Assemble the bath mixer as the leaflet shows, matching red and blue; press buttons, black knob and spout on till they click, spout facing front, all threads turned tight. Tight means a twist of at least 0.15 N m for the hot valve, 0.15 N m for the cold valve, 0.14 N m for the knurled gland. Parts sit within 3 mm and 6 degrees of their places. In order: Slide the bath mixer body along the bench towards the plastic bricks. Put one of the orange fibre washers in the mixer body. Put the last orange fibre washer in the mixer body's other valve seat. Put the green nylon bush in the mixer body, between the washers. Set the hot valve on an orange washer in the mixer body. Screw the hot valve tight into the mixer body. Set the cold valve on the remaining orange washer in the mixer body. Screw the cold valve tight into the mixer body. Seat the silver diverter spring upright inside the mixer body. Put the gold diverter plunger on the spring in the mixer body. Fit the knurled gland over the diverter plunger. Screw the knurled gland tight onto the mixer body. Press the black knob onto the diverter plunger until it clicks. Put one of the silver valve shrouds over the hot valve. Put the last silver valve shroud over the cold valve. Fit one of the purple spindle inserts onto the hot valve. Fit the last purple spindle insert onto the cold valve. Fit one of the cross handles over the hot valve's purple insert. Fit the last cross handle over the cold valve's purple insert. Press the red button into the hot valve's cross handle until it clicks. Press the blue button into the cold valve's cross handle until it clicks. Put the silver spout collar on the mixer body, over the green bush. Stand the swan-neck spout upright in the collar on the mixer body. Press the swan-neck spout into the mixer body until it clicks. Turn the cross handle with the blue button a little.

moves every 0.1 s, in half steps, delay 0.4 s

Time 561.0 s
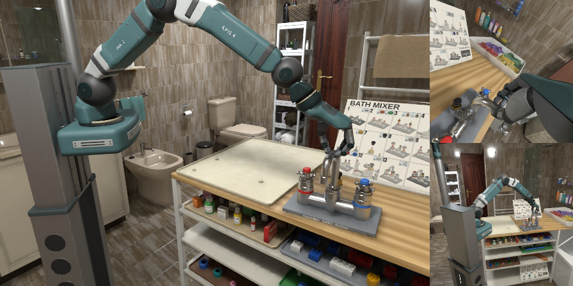C518 R577564428511598517585500447010t515534624i524558625m506559625e472469454

hold
hold
hold
hold
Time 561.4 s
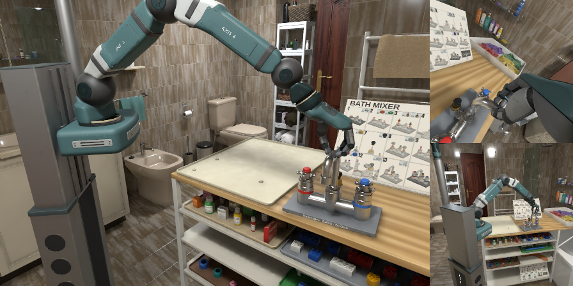C518 R577564428511598516585499447010t515533624i524557625m506559625e472470454

hold
R501520506
R503524508
R503528510500498502500
R503530510
R503530510
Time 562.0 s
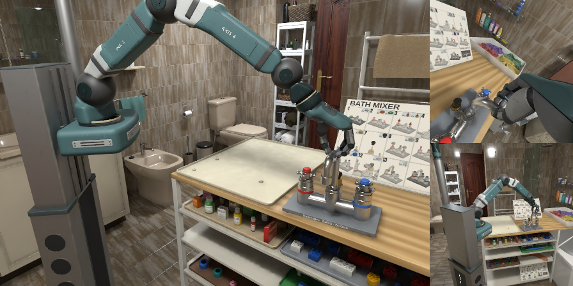C518 R577564428511598516585499447010t515533624i524557625m506559625e472470454

hold
hold
hold
hold
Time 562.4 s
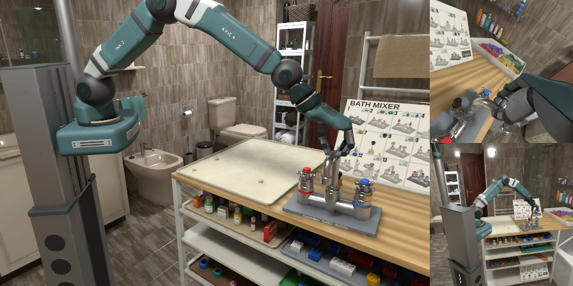C518 R577565428512598516585498448010t514533624i524557625m506559625e472470454

hold
hold
R503534512
R503538512
R503540512
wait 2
R503528508
R502516504
R500506502
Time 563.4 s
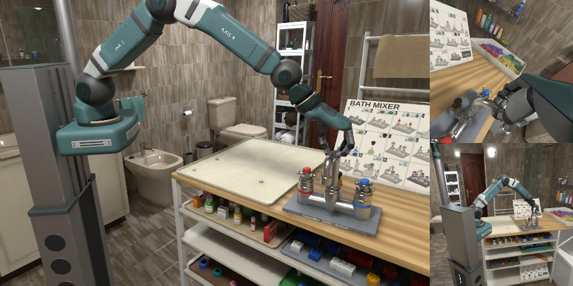C518 R577565429512598516585498448010t514533624i524557625m506559625e472470454

R498498500502502502500
R498498500
R500500500500500500500
hold
R500500500
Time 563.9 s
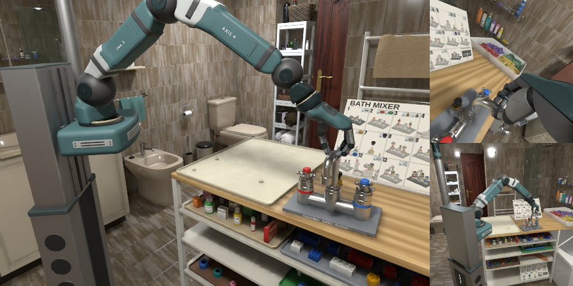C518 R577565428511598516585499448010t514533624i524558625m506559625e472470454

hold
hold
Rt500504499m500497499
R500502500t500501500i500499500m500499500
Rt500499500i500501500m500501500
